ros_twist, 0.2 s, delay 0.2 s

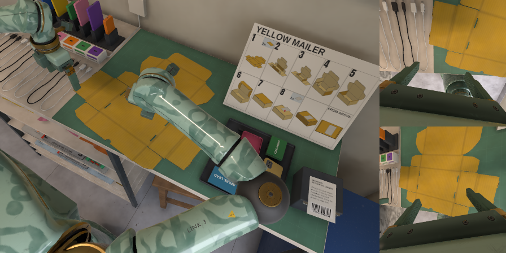R 501 -71 171, 33 34 -88, 30 -92 -24, 110. L 459 238 144, -1 1 -100, -10 -100 -1, 110. Base. Camera 171 -353 747, 49 23 -84, 51 -85 7

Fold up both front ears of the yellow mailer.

right_twist: {linear: {x: -0.110, y: -0.109, z: -0.033}, angular: {x: -0.36, y: 0.50, z: -0.48}}
right_gripper: {position: 0.110}
left_twist: {linear: {x: 0.000, y: 0.000, z: 0.000}, angular: {x: 0.00, y: 0.00, z: 0.00}}
left_gripper: {position: 0.110}
cmd_vel: {linear: {x: 0.000, y: 0.000}, angular: {z: 0.00}}
